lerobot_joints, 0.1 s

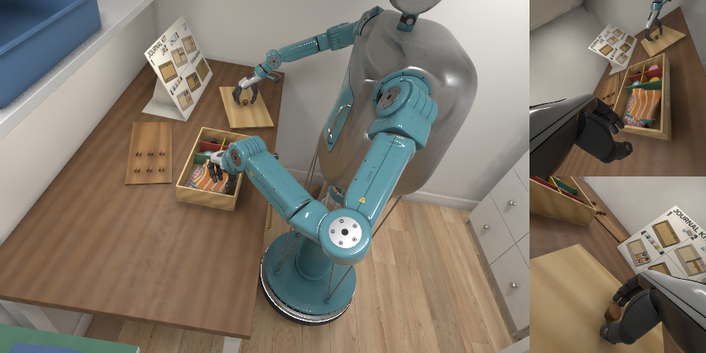R joints 22 62 -45 82 76 -28 -17, 449 -418 34, 0 0 -100, 93 37 0, 46, tips 15 16 124, 21 77 125, 4 77 126. L joints 30 59 -41 118 60 -57 2, 419 226 169, 0 0 -100, -72 69 0, 26, tips 15 -26 124, 21 -67 126, 4 -67 125. Torso joints 404. Base. Camera 314 874 853, -1 -72 -70, -98 -12 14
{"right_j1.pos": 22.0, "right_j2.pos": 62.3, "right_j3.pos": -45.0, "right_j4.pos": 81.6, "right_j5.pos": 76.3, "right_j6.pos": -28.3, "right_j7.pos": -17.3, "right_grip.pos": 48, "right_thumb_x.pos": 15.2, "right_thumb_y.pos": 16.3, "right_thumb_z.pos": 124.3, "right_index_x.pos": 20.8, "right_index_y.pos": 76.8, "right_index_z.pos": 125.4, "right_middle_x.pos": 3.8, "right_middle_y.pos": 77.0, "right_middle_z.pos": 125.6, "left_j1.pos": 30.1, "left_j2.pos": 58.7, "left_j3.pos": -41.4, "left_j4.pos": 118.1, "left_j5.pos": 59.7, "left_j6.pos": -57.0, "left_j7.pos": 1.6, "left_grip.pos": 27, "left_thumb_x.pos": 15.4, "left_thumb_y.pos": -26.1, "left_thumb_z.pos": 124.3, "left_index_x.pos": 20.8, "left_index_y.pos": -66.9, "left_index_z.pos": 125.5, "left_middle_x.pos": 4.0, "left_middle_y.pos": -67.4, "left_middle_z.pos": 125.4, "t1.pos": 403.8, "forward.pos": 0.0, "left.pos": 0.0, "turn_left.pos": 0.0}

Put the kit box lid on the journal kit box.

{"right_j1.pos": 22.0, "right_j2.pos": 61.9, "right_j3.pos": -45.1, "right_j4.pos": 81.1, "right_j5.pos": 76.4, "right_j6.pos": -28.2, "right_j7.pos": -17.8, "right_grip.pos": 48, "right_thumb_x.pos": 14.9, "right_thumb_y.pos": 16.1, "right_thumb_z.pos": 124.3, "right_index_x.pos": 20.7, "right_index_y.pos": 76.8, "right_index_z.pos": 125.5, "right_middle_x.pos": 3.8, "right_middle_y.pos": 77.0, "right_middle_z.pos": 125.6, "left_j1.pos": 30.1, "left_j2.pos": 58.7, "left_j3.pos": -41.4, "left_j4.pos": 118.1, "left_j5.pos": 59.7, "left_j6.pos": -57.0, "left_j7.pos": 1.6, "left_grip.pos": 27, "left_thumb_x.pos": 15.6, "left_thumb_y.pos": -26.3, "left_thumb_z.pos": 124.6, "left_index_x.pos": 20.8, "left_index_y.pos": -66.8, "left_index_z.pos": 125.6, "left_middle_x.pos": 4.0, "left_middle_y.pos": -67.5, "left_middle_z.pos": 125.4, "t1.pos": 403.8, "forward.pos": 0.0, "left.pos": 0.0, "turn_left.pos": 0.0}
